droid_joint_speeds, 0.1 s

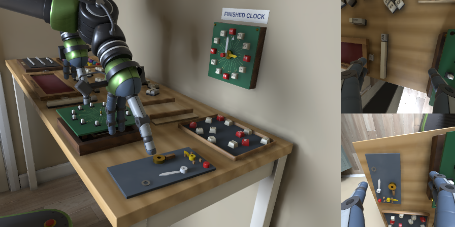R joints 10 -16 93 -49 -58 -94, 386 -360 885, 14 -11 -98, -26 96 -14, 126, tips 0 -75 145, 12 73 147, -12 74 147. L joints -54 -6 91 4 -62 157, 296 -43 897, 1 32 -95, 27 -91 -31, 126, tips 0 75 145, 12 -74 147, -12 -74 147. Torso joints 837. Base. Camera 285 -836 1129, 33 87 -37, 94 -33 6

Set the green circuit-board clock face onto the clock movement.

[0.00, 0.00, 0.00, 0.00, 0.00, 0.00, 0.00, 0.000, 0.000, 0.000, 0.000, 0.000, 0.000, 0.000, 0.000, 0.000, 0.00, 0.00, 0.00, 0.00, 0.00, 0.00, 0.00, 0.000, 0.000, 0.000, 0.000, 0.000, 0.000, 0.000, 0.000, 0.000, 0.000, 0.000, 0.000, 0.00]
